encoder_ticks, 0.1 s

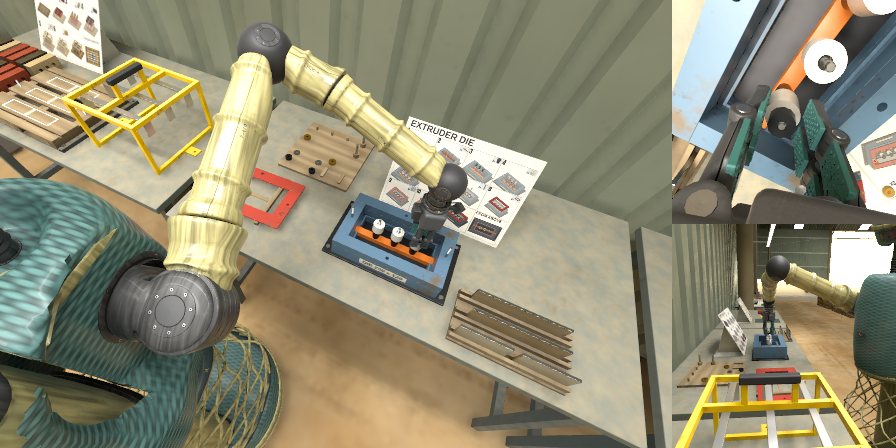R joints 112 -7 -72 117 77 -67 161, 482 -634 118, 0 0 -100, 100 9 0, 34. Torso joints 649. Base. Camera -53 -471 863, 57 9 -82, 23 -97 5
3317,1969,1230,3384,2921,1282,3875,34,649,0,0,2048

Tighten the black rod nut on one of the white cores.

3339,1977,1248,3384,2905,1305,3632,34,650,0,0,2048
